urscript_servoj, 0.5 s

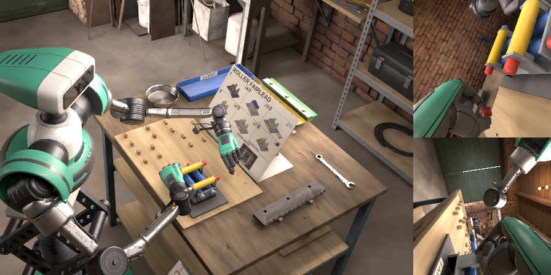R joints 49 19 -70 87 -59 48 58, 365 185 100, 18 78 -60, -74 51 44, 0, tips 21 43 81, 18 43 123, 6 44 75, -10 40 66, -23 39 59. L joints 33 37 -12 70 96 -73 -101, 576 273 81, 45 -28 -85, -4 94 -33, 4, tips 16 -34 124, 16 -61 125, 6 -45 63, -10 -43 56, -22 -41 51. Torso joints 299. Base. Camera 497 -1088 1417, -2 75 -66, 99 9 8
servoj([0.8500, 0.3310, -1.2213, 1.5261, -1.0283, 0.8441, 1.0122]) # right
rq_move(255) # right
set_thumb([0.021, 0.043, 0.081]) # right
set_index([0.018, 0.043, 0.123]) # right
set_middle([0.006, 0.044, 0.075]) # right
set_ring([-0.010, 0.040, 0.066]) # right
set_little([-0.023, 0.039, 0.059]) # right
servoj([0.5737, 0.6446, -0.2013, 1.2209, 1.6721, -1.2807, -1.7692]) # left
rq_move(243) # left
set_thumb([0.016, -0.034, 0.124]) # left
set_index([0.016, -0.061, 0.125]) # left
set_middle([0.006, -0.045, 0.063]) # left
set_ring([-0.010, -0.043, 0.056]) # left
set_little([-0.022, -0.041, 0.051]) # left
set_torso([0.299])
set_base([0.000, 0.000, 0.0000])

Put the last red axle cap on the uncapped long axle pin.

servoj([0.8505, 0.3285, -1.2215, 1.5230, -1.0285, 0.8437, 1.0115]) # right
rq_move(254) # right
set_thumb([0.022, 0.044, 0.080]) # right
set_index([0.016, 0.049, 0.124]) # right
servoj([0.4155, 0.7301, -0.1072, 1.3750, 1.6830, -1.1832, -1.3750]) # left
rq_move(255) # left
set_thumb([0.017, -0.043, 0.121]) # left
set_index([0.017, -0.052, 0.122]) # left
set_little([-0.021, -0.042, 0.052]) # left
set_base([0.000, 0.000, 0.0002])
